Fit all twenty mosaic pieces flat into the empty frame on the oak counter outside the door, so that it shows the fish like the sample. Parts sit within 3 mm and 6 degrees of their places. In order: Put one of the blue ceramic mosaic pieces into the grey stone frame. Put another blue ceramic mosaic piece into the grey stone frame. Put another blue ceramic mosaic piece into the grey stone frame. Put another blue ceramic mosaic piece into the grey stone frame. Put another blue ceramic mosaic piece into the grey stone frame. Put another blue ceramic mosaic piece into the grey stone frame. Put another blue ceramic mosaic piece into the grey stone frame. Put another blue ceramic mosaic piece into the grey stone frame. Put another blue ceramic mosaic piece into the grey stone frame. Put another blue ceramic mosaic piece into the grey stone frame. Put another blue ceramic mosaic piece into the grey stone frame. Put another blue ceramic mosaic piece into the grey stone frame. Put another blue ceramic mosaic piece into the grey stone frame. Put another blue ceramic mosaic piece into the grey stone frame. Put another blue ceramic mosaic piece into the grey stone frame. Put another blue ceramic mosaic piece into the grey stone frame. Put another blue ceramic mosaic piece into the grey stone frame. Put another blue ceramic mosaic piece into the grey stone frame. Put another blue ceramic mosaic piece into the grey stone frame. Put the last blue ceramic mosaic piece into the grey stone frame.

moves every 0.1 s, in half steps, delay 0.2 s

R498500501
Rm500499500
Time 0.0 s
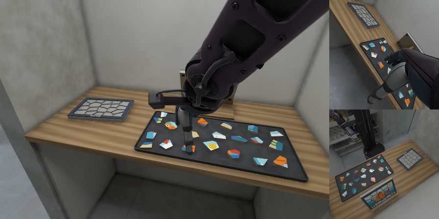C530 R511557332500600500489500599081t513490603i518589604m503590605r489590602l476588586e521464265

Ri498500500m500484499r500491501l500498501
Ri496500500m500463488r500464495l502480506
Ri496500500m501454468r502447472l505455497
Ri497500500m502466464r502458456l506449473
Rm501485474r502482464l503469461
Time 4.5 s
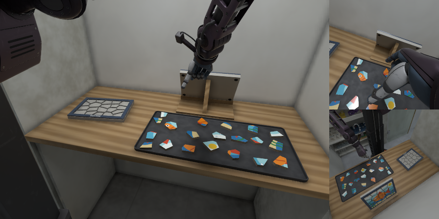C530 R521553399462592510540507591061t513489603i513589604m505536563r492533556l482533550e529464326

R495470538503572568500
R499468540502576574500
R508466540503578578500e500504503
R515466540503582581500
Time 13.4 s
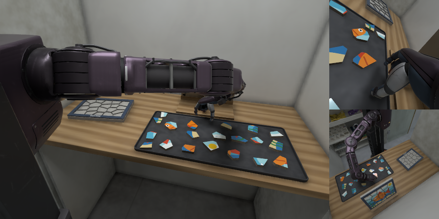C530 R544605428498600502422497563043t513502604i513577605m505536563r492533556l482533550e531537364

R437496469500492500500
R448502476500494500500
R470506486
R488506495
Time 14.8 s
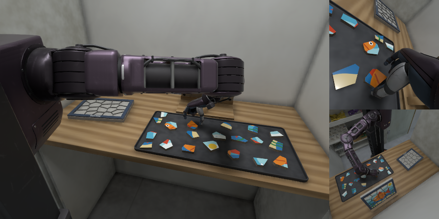C530 R531607422498600501419497558043t513502604i513577605m505536563r492533556l482533550e534533354

R497512500
R497512500
R497510500
R497510500
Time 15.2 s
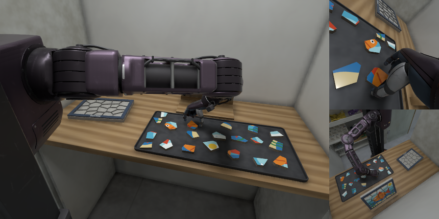C530 R531609422498600501419497558043t513502604i513577605m505536563r492533556l482533550e533534356

R497512500
R497512500
R497512500
R499510498
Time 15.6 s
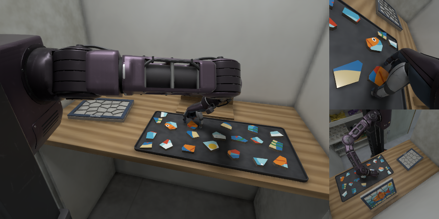C530 R531612422498600501419497558043t513502604i513577605m505536563r492533556l482533550e533535357

R499512498
R500498500t500501500
R500498500
hold
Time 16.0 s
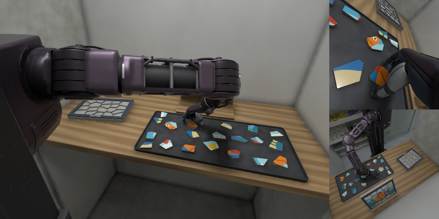C530 R531613422498600501419498558043t512501604i513577605m505536563r492533556l482533550e533536357

hold
hold
hold
R499498498
R499496498t500505500i500494500
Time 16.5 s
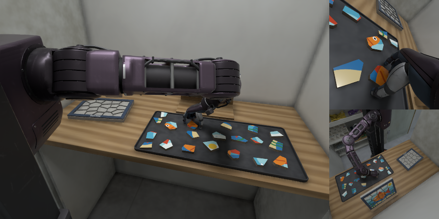C530 R531613422498600501419497558042t513502604i513577605m505536563r492533556l482533550e533536357

hold
R497496500t500505500i500494500
Rt500504500i500494500
Rt500504500i500494500
Rt500503500i500495500
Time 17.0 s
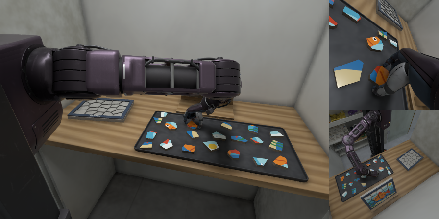C530 R531612422498600501419497558034t513507604i513570605m505536563r492533556l482533550e533536357

Rt500504500i500495500
Rt500504500i500495500
Rt500501500i500499500
Rt500506500i500494500m500500498r500501499l500500499
Rt501511499i501490498m501500497r500500497l500500498
hold
Rt501512499i501488498m500500497l501500498
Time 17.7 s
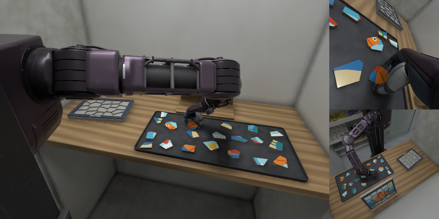C530 R531612422498600501419497558028t513511605i513565605m505536562r492534555l482533550e533536357

Rm500500497r500500498l501501498
Rr500500498
Rm500500497r500500498l500500498
hold
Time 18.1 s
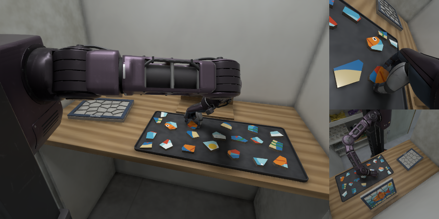C530 R531612422498600501419497558026t513512605i513564605m505536558r492533553l483533547e533536357

Ri501489498m500500497r500500498l500500498
R497490500
R497472500
R484458503502498499500t500512498m500501499r500501498l500501499
